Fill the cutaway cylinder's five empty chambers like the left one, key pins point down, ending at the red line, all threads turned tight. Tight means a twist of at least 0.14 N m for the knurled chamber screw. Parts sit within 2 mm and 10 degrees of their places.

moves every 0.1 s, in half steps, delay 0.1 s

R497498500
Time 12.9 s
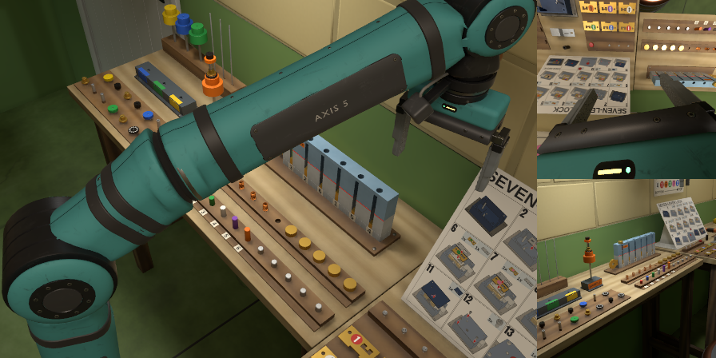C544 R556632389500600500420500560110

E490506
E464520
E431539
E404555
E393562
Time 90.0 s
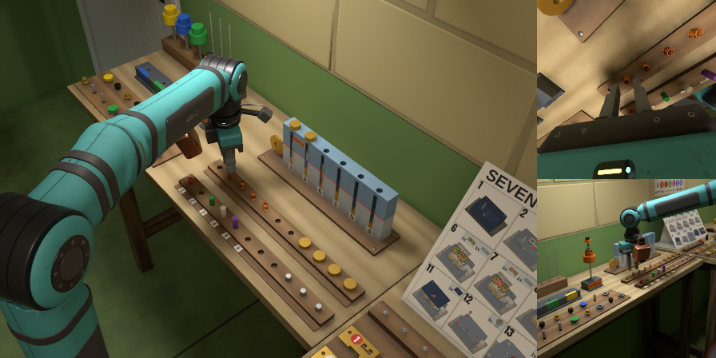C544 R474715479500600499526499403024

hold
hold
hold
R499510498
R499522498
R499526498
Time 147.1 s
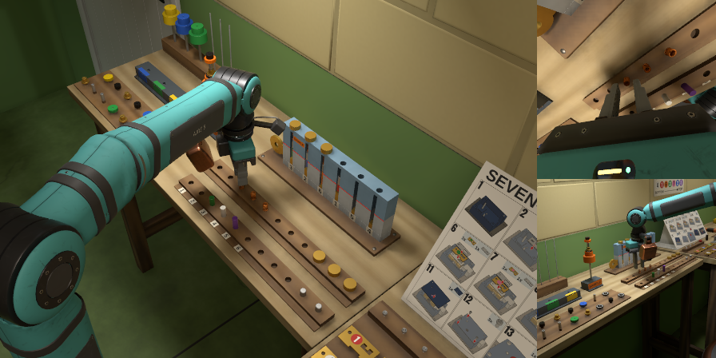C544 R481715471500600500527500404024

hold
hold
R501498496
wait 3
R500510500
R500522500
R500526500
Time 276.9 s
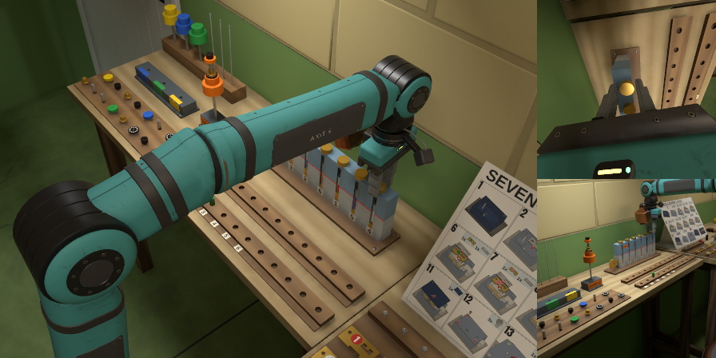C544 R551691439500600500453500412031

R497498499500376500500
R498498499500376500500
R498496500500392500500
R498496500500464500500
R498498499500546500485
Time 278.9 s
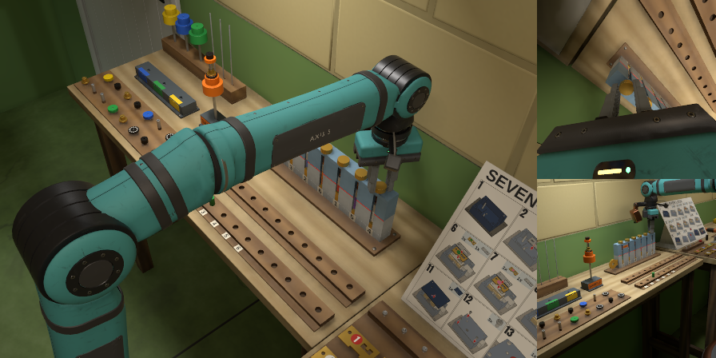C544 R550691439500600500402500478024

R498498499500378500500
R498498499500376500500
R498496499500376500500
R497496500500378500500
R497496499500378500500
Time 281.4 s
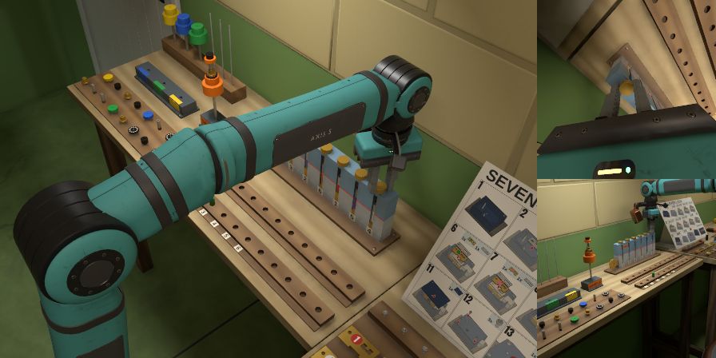C544 R550691439500600500408500462034

R498498499500376500500
R498496499500378500500
R499496498500376500500
R497496499500376500500
R498498499500376500500
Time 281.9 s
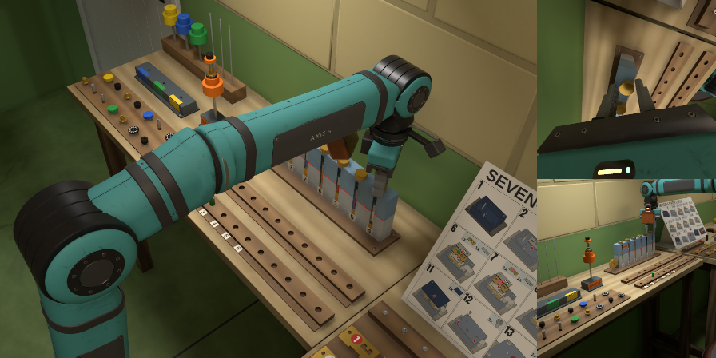C544 R551691439500600500481500402031

R498498500500392500500
R498498500500464500500
R498498499500548500485
R498498499500604500500
R498498500500622500500
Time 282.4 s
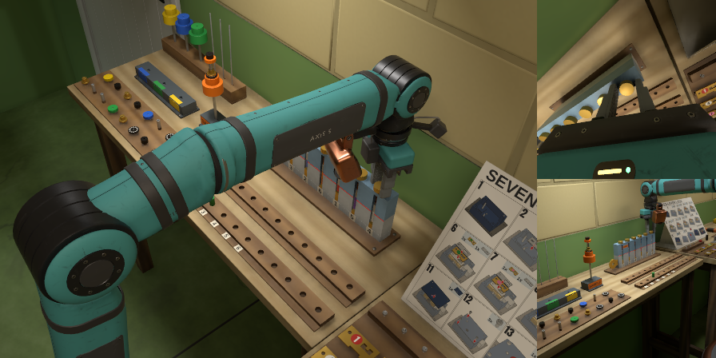C544 R551691439500600500512500401025

R498498500500624500500
R498498500500624500500
R497498499500624500500
R497498499500618500500
R497498500500594500500
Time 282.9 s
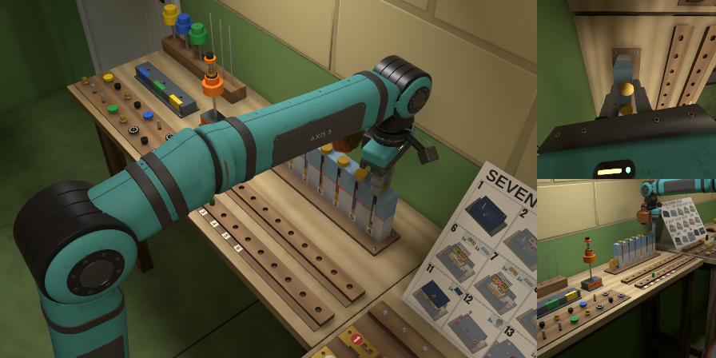C544 R551691439500600500424500435024

R497498500500566500500
R497498501500548500500
R497498501500542500500
R497498501500540500500
R498498501500538500500
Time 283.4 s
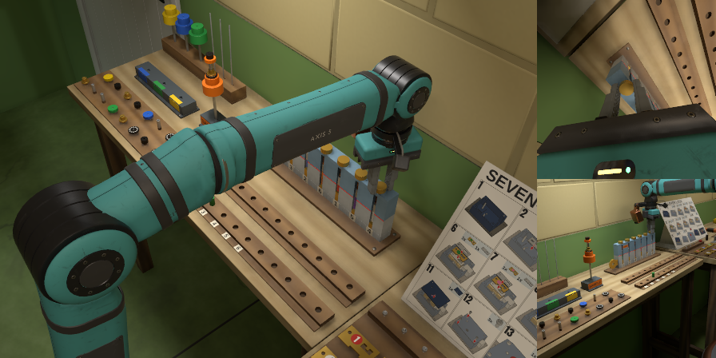C544 R550691438500600500402500479024

R498498500500526500500
hold
hold
hold
R498498502500456500510
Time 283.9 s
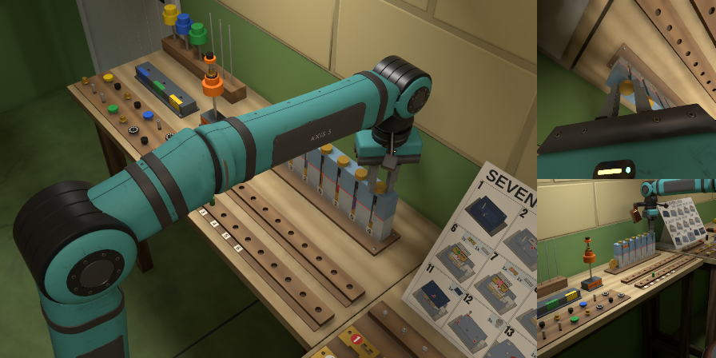C544 R550692438500600500400500494024

R498498502502412500507
R498498500502380500500
R499496498500376500500
R498496499500376500500
R498496499500378500500
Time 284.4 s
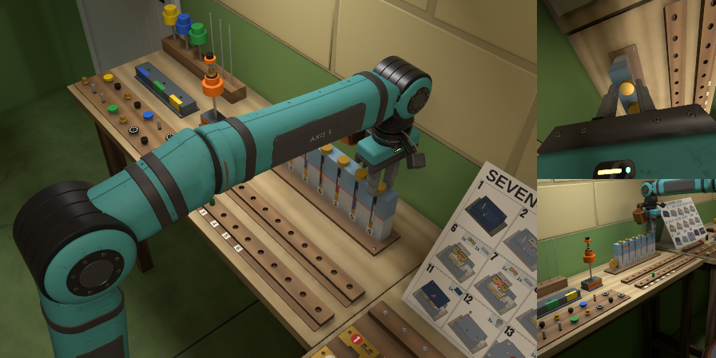C544 R551691439500600500430500429031

R497498500500378500500
R497498499500378500500
R498498499500376500500
R498498498500390500500
R498496498500464500500
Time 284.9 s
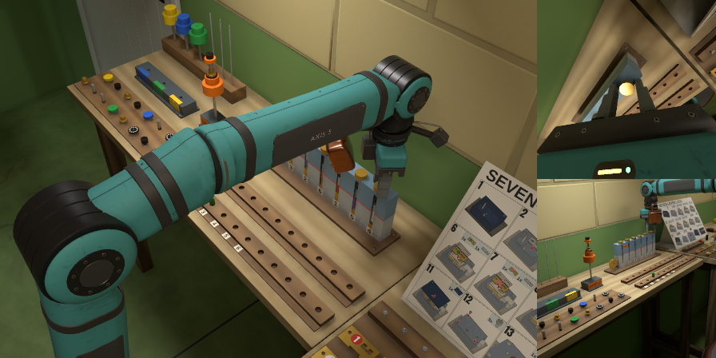C544 R551692439500600500527500404031

R498498499500548500485
R498498499500604500500
R498498500500622500500
R498498500500624500500
R498498500500624500500
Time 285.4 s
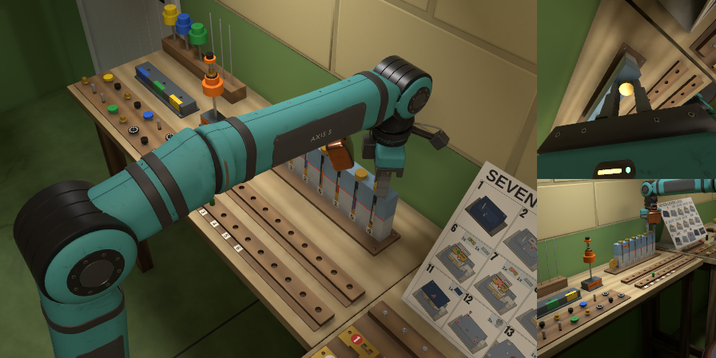C544 R551691439500600500464500407024

R498498501500622500500
R497498499500622500490
R497498500500624500500
R497498500500610500500
R497498501500536500500
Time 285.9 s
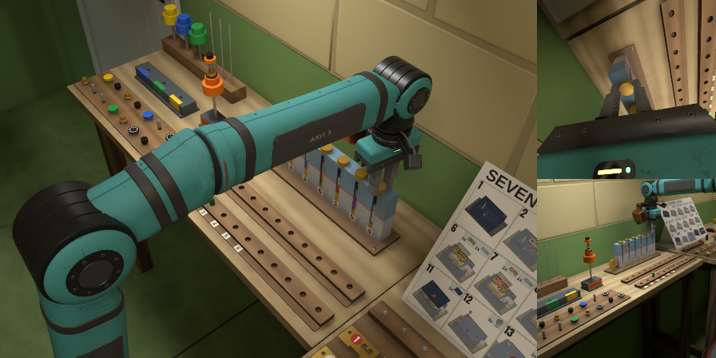C544 R550692438500600500403500476024

R498498500500454500510
R498498500500396500507
R498498499500378500500
R498496499500374500500
R498496499500376500500
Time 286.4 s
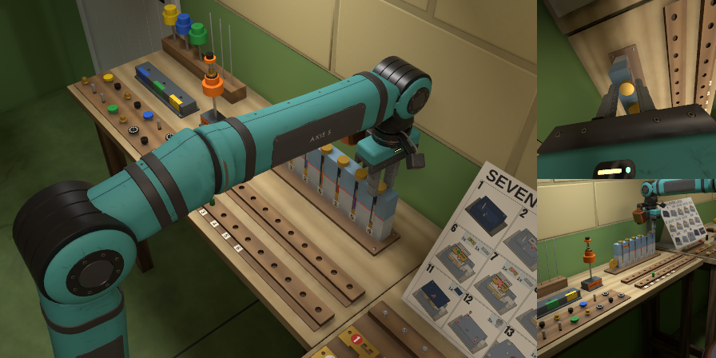C544 R551692439500600500437500423031

R497496500500376500500
R497498499500378500500
R498498501500378500500
R498498500500392500500
R498498500498464500500
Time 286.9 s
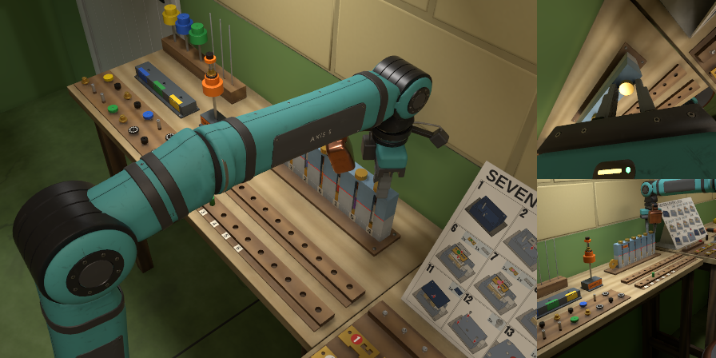C544 R551692439500600500519500402031

R498498499498546499485
R498498499500604500500
R498498500500620500500
R498498500500624500500
R498498500500624498500
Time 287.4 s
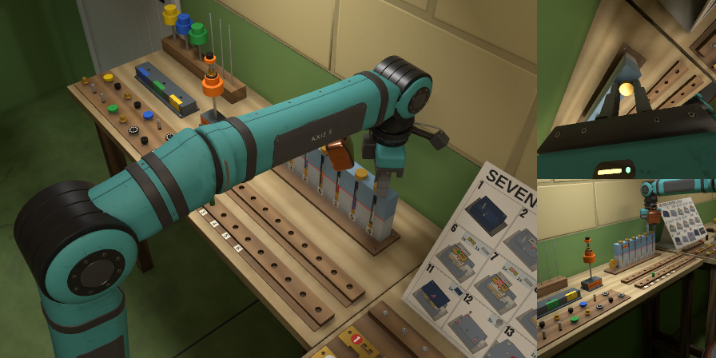C544 R551692439499600500474500404024

R498498501499624498500
R497498499500624500500
R497498500501624499500
R497498500501608498500
R497498501501536498500
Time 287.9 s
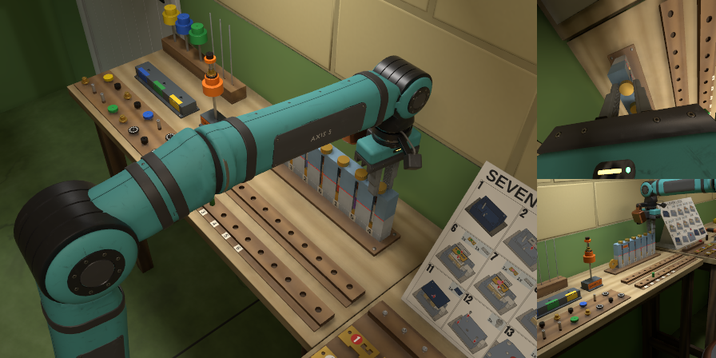C544 R550692438500600500403500476024

R498498501500454500510
R498498500502396500507
R498496499502378501500
R498496499501376498500
R498496499500376500500
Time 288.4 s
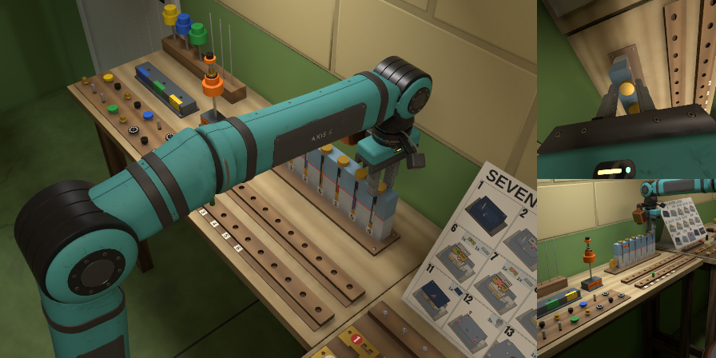C544 R550692439499600500429500429031

R497498500500376500500
R497498499500376500500
R498498499500376500500
R498498498500392500500
R498498500500464500500
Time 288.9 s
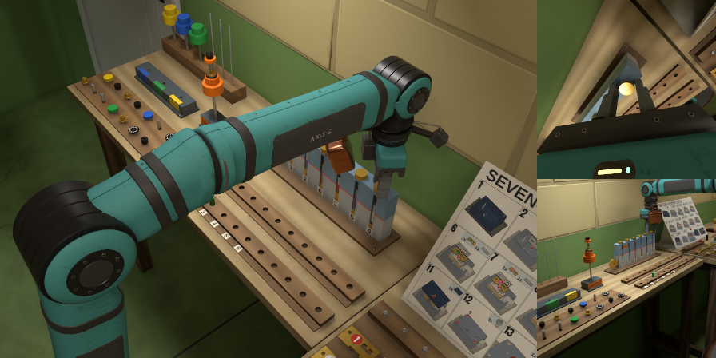C544 R550692439500600500520500402031

R498498499500546500485
R498496499500604500500
R498496500500622500500
R498496500500624500500
R498496500500624500500
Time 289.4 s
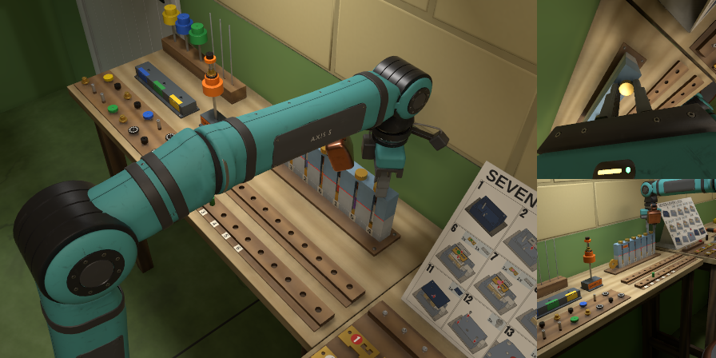C544 R550692439500600500464500407024

R498496501500624500500
R497496499500624500500
R499496499500622500500
R498496499500608500500
R498496499500536500500
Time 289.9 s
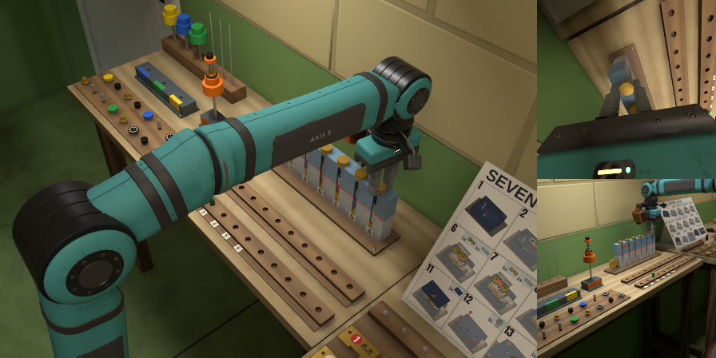C544 R550692439500600500405500468024

R498496500500454500510
R498496500500396500507
R498498499500378500500
R498498499500376500500
R498498499500378500500
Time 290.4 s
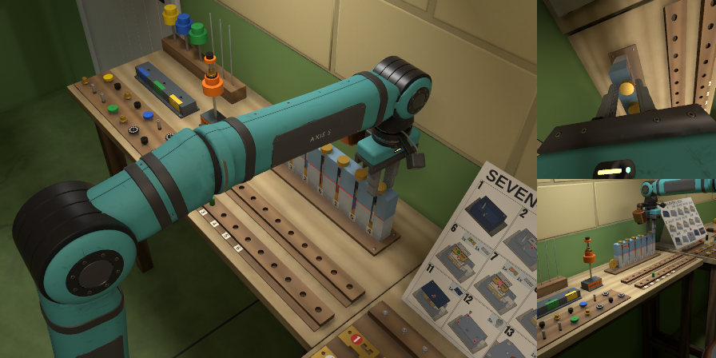C544 R551692439500600500437500422031

R497498500500378500500
R497498499500378500500
R498498501500376500500
R498498500500390500500
R498498500498464500500
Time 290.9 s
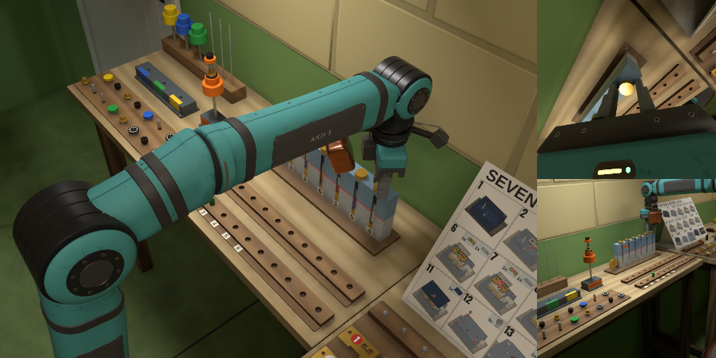C544 R551692439499600500527501404031

R498496499498546499485
R498496499498604499500
R498498500500622498500
R498496500500626498500
R498496500500624500500
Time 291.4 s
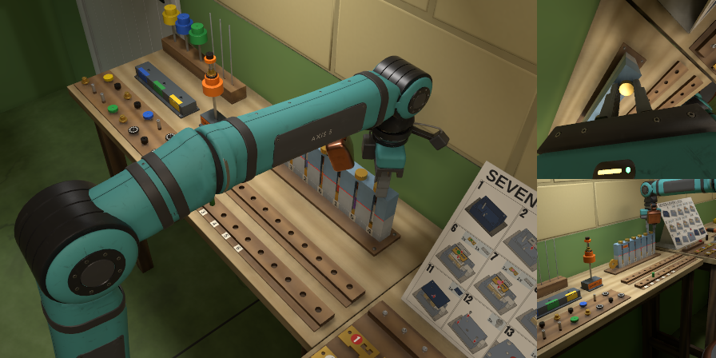C544 R551692439500600500473500404024

R498496501500624500490
R497496499500622500500
R497496500500622500500
R497496500500616500500
R497496501500580500500
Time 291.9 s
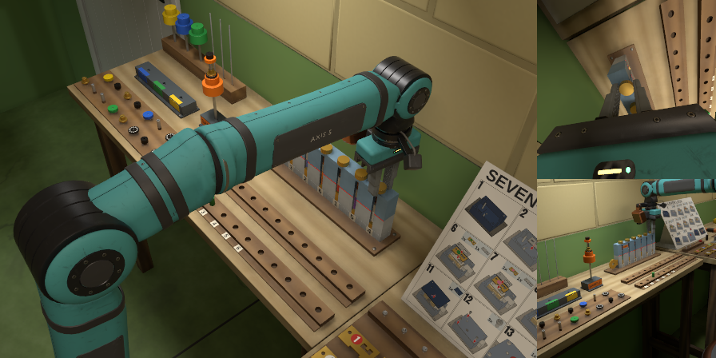C544 R550692438500600500403500477024

R498496501500538500500
hold
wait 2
R498498500500500500500
hold
hold
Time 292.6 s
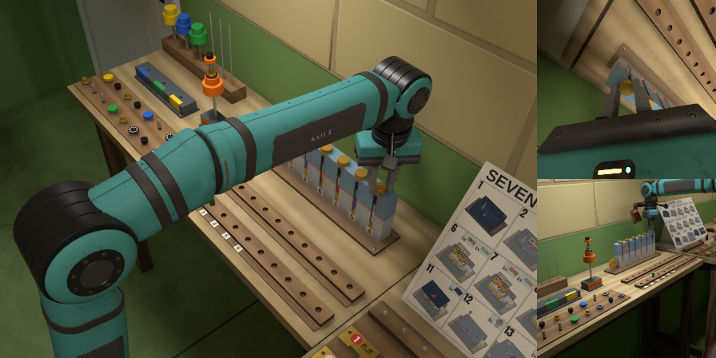C544 R550692438500600500400500494024

hold
R498498500500500500500
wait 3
R498498500500456500510
R498496500500414500507
R498496500500384500500
R498496499502378501500
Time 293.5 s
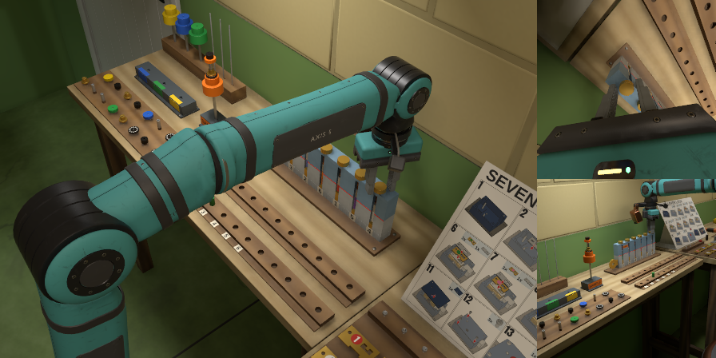C544 R551692439500600500407500463031

R498498499502378501500
R498498499500378500500
R497498500500378500500
R497498499500376500500
R498498501500376500500
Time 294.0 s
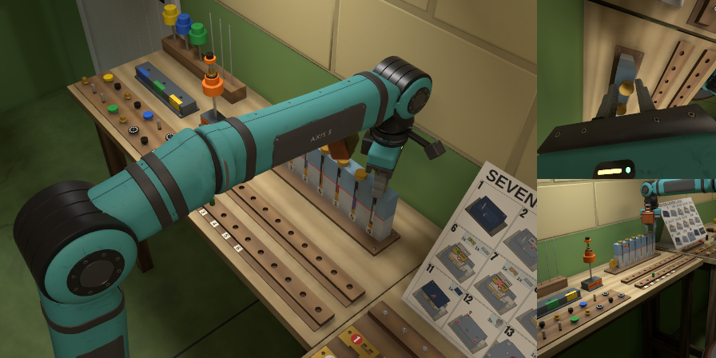C544 R550692439500600500478500402031

R498498500500386500500
R498498500500456500500
R498496499500540500485
R498496499500602500500
R498498500500620500500
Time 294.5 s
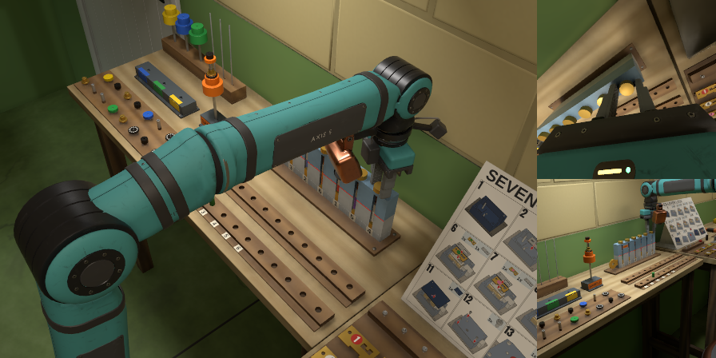C544 R551692439499600500514500401024

R498498500500624500500
R498498498500624500500
R497498499500624500500
R497498499500622500500
R497498500500622500500
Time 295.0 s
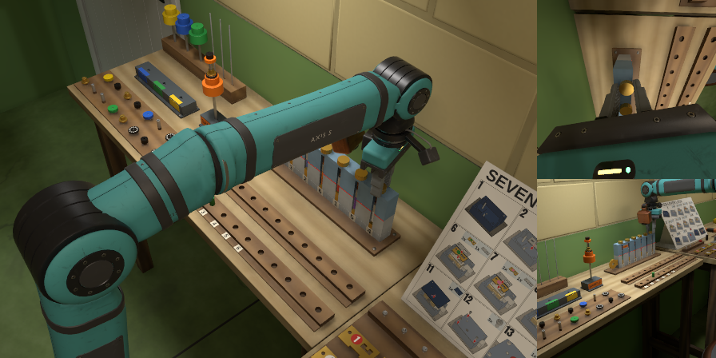C544 R551692438500600500419500441024

R497498500500614500500
R497498501500546500500
R498498501500462500510
R498498500500398500507
R498498499500378500500
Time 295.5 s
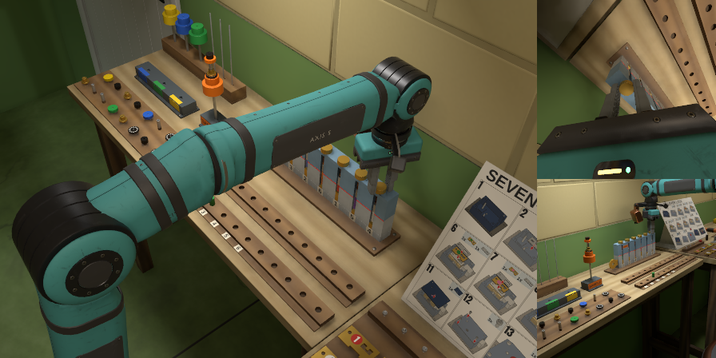C544 R551692439500600500411500455031

R498496499500376500500
R498496499500376500500
R497498500500376500500
R497498499500376500500
R497498499500378500500
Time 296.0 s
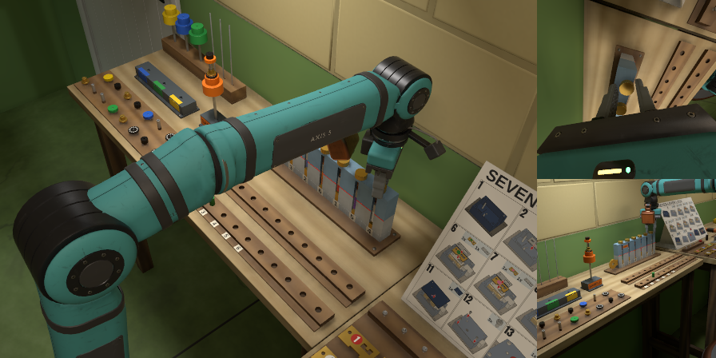C544 R550692439500600500488500401031

R498496500500386500500
R498498500498456500500
R498498499498538499485
R498498499498602499500
R498496500500620498500
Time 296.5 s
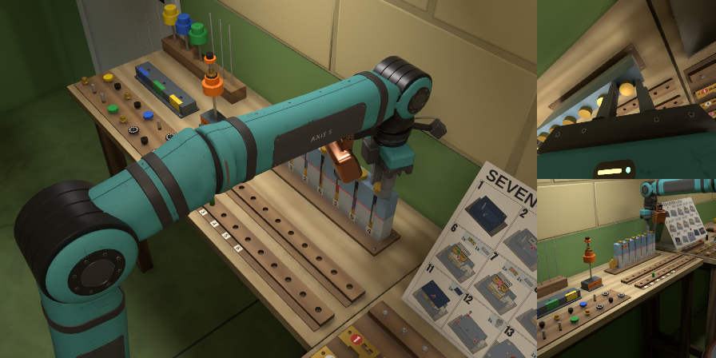C544 R551692439500600500514500401024

R498496500500624498500
R498496500500624500500
R497496499500624500500
R497496499500624500500
R497496500500622500500
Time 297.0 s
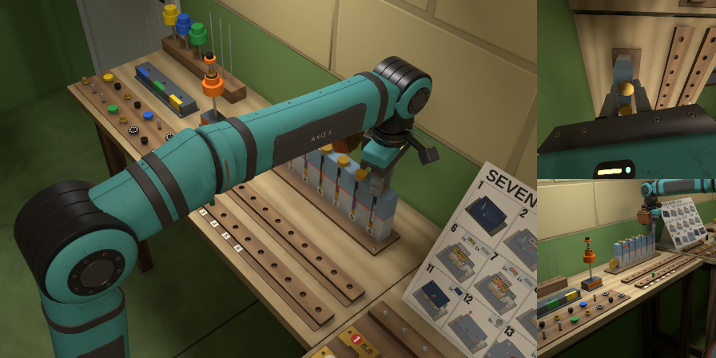C544 R551692439500600500426499433024

R497496500501614498500
R497496501501544498500
R498496499500462500510
R498496500500400500507
R498496499500378500500
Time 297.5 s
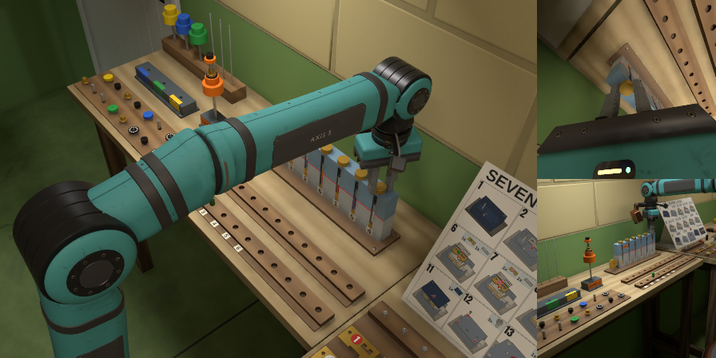C544 R550692439499600500407499464033

R498498499501374498500
R498498499500376500500
R497498500500376500500
R498498501500376500500
R498498501500376500500
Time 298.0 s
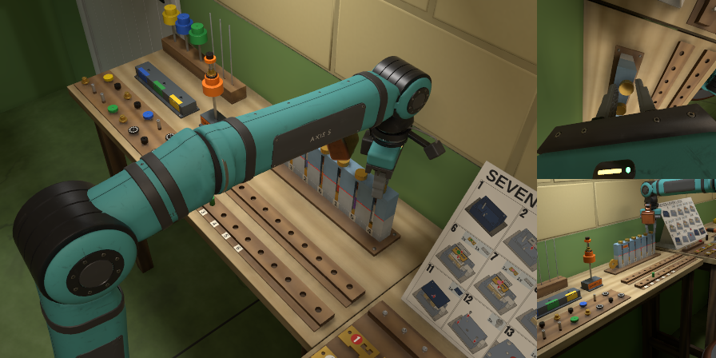C544 R551692439500600500489500401031

R498498498500388500500
R498498498500456500500
R498496499500540500485
R498496499500600500500
R498498500500620500500
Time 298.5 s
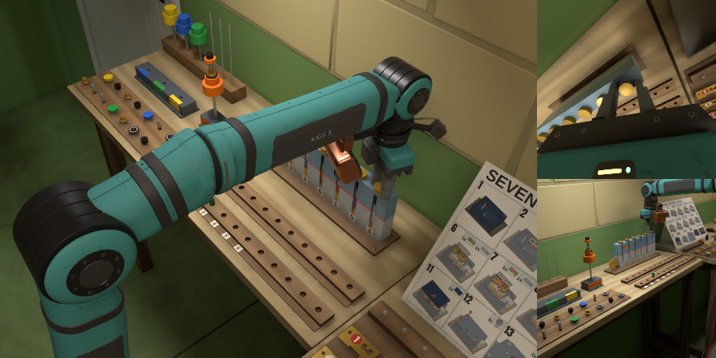C544 R551692439500600500505500400024

R498498500500624500500
R498498500500624500500
R497498499500624500500
R497498499500624500500
R497498500500624500500
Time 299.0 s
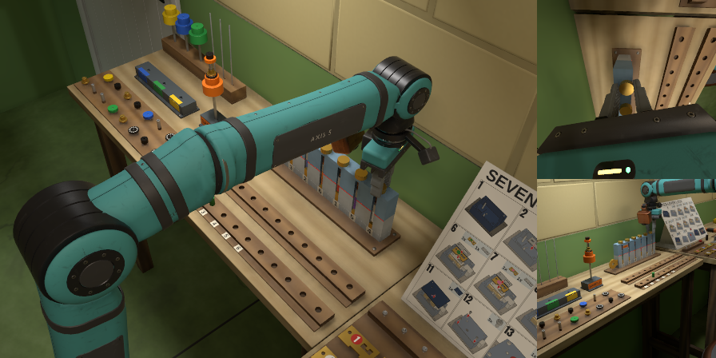C544 R551692438500600500419500441024

R497498500500614500500
R497498501500544500500
R498498500500460500510
R498498500500398500507
R498496499500378500500
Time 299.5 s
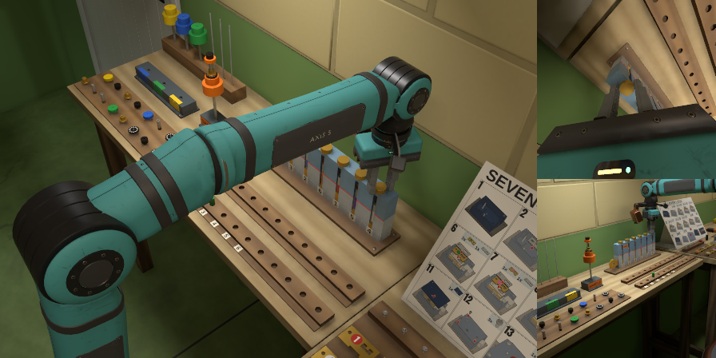C544 R551692439500600500411500455031

R498496499500376500500
R498496499500378500500
R497498500500378500500
R497498499500378500500
R497498499500376500500
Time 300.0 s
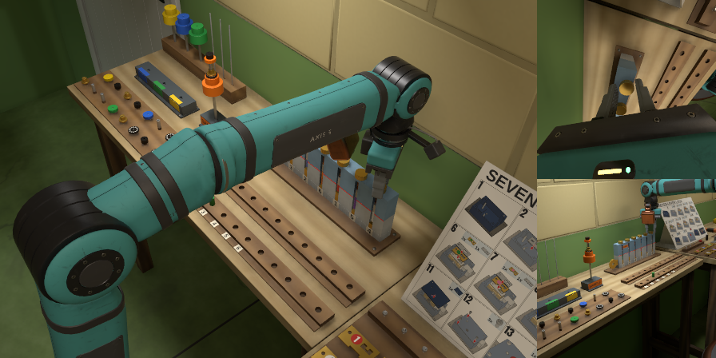C544 R551692439500600500478500402031

R498498498500386500500
R498498500500454500500
R498498499500540500485
R498498499500602500500
R498496500500622500500
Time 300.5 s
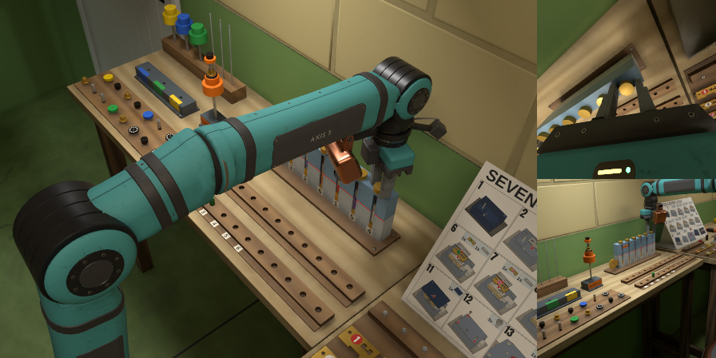C544 R551692439500600500514500401025

R498496500500624500500
R498496500500622500500
R497496499500622500500
R497496499500622500500
R497496500500624500500
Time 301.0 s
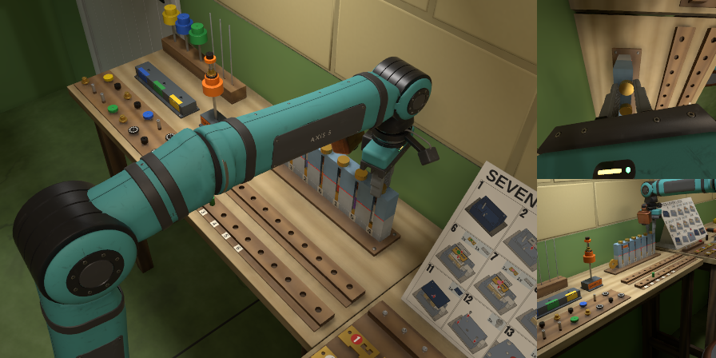C544 R551692439500600500420500441024

R497496500500620500500
R498496499500584500500
R498496500500542500500
hold
R498498500500494500500
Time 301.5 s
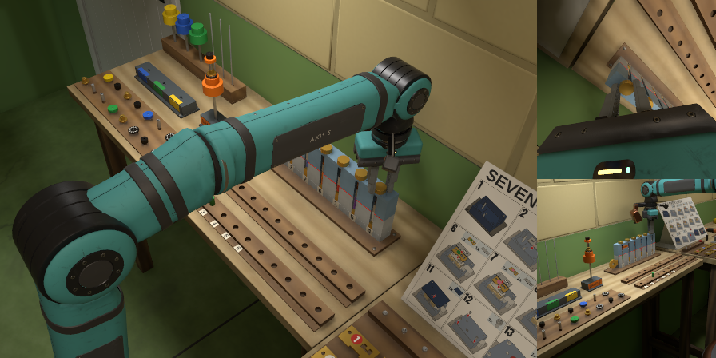C544 R550692439500600500400500493024

hold
hold
hold
hold
R498498500500498500510
R498498500500498500507
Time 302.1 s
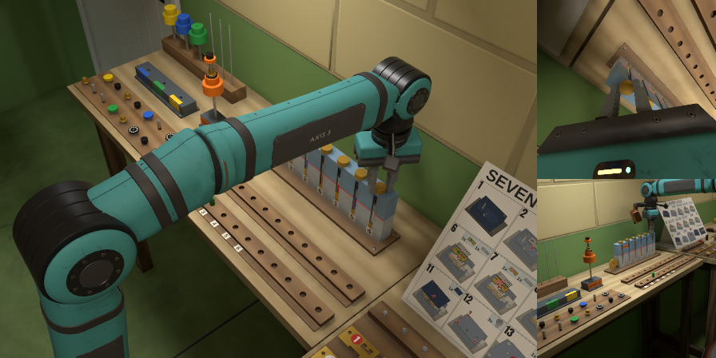C544 R550692439500600500400500490024

hold
hold
R496496498500486500500
R498496498500456500500
R498496498500428500500
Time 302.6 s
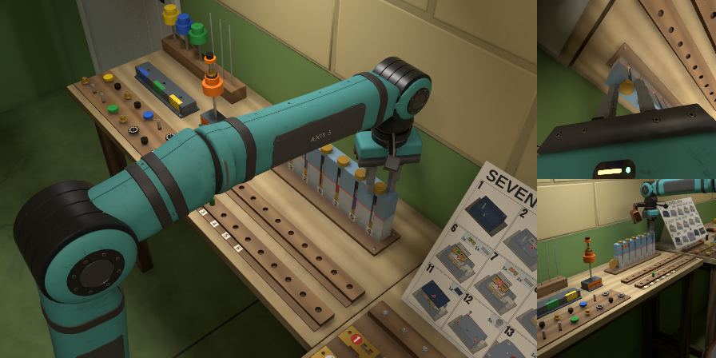C544 R550692439500600500401500485031

R498498500500414500500
R498498499500426500500
R498498499500456500500
hold
hold
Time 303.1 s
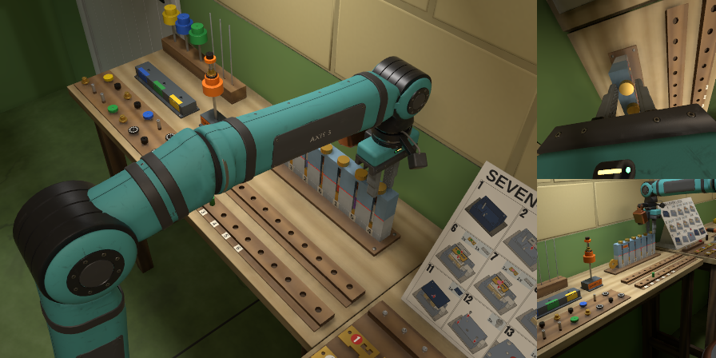C544 R551692438500600500422500438031

R497498500501500498481
hold
hold
R497498500500500500500
R497498500500512500500
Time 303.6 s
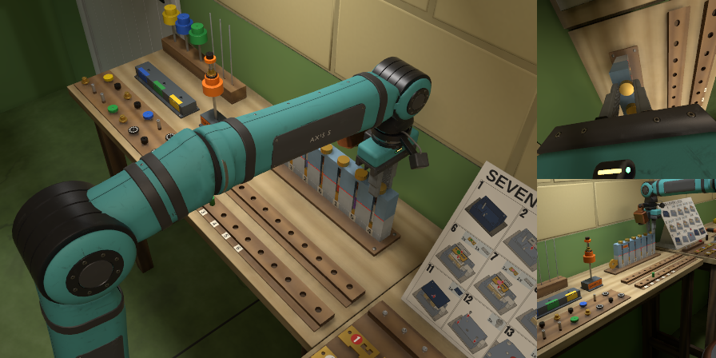C544 R551692438500600500422500438024

R497498500500540500500
R497498500500564500500
R498498499500572500500
R498498499500566500500
R498498499500556500500
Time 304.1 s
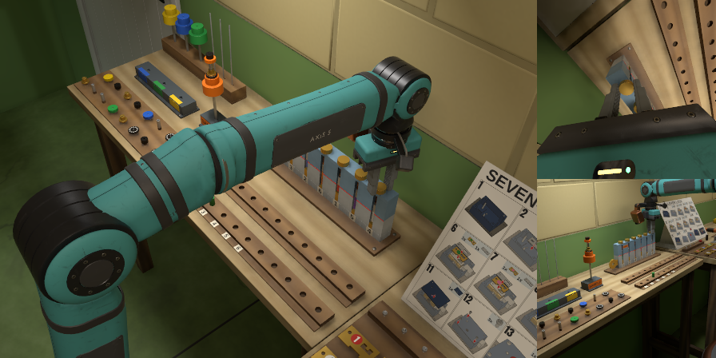C544 R550692439500600500402500479025

R498496499501544498500
R498496500500532498500
R498496498500522500500
R498496498500512500500
hold
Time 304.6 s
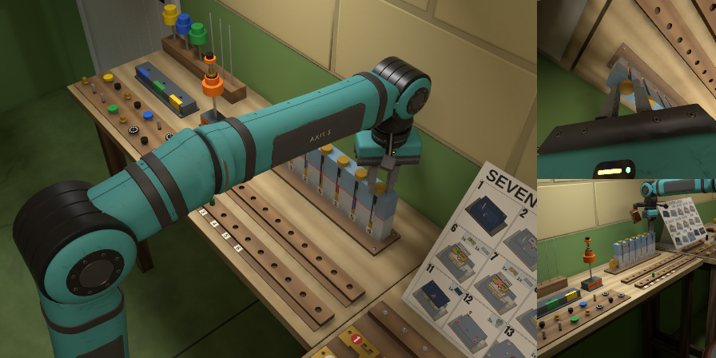C544 R550692439500600500400500498024

hold
hold
hold
R498496500500502500510
hold
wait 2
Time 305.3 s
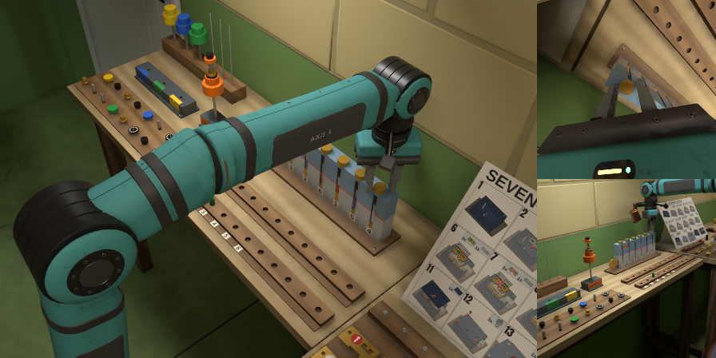C544 R551692439500600500400500499034

R498494498
R498484498
R494474494500492496500
R490466486500474492500
R483468470500452486540
R473478452499436482540
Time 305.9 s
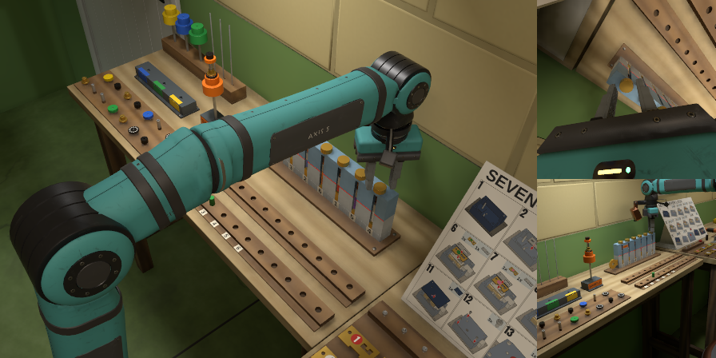C544 R549687436504600500401504485046

R465490438499424480540
R462496434499416479533
R462500435499412476500
R464508439498410476500
R469524449499412476500
